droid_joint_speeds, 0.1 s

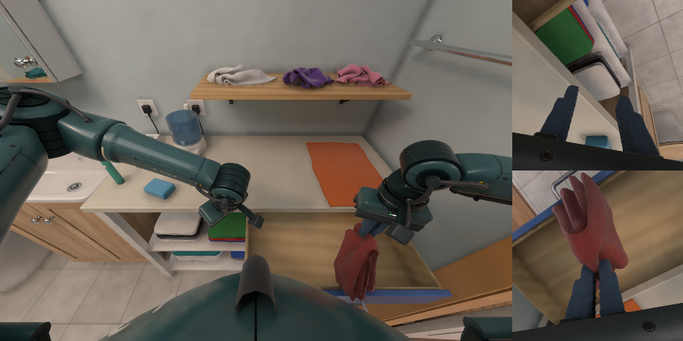R joints 103 73 -107 137 -91 84 -98, 308 -263 1024, 0 0 -100, 31 95 0, 6. L joints 99 21 -114 120 -106 87 -34, 382 102 979, 26 27 -92, -72 70 0, 42. Torso joints 471. Base. Head 0 43. Camera 112 0 1404, 73 0 -68, 0 -100 0

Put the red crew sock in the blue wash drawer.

[-0.12, 0.04, -0.07, 0.02, -0.14, -0.07, 0.05, 0.95, 0.00, 0.01, 0.00, 0.00, 0.00, -0.01, -0.01, 0.62, 0.000, 0.000, 0.000, 0.00, 0.00, 0.00]
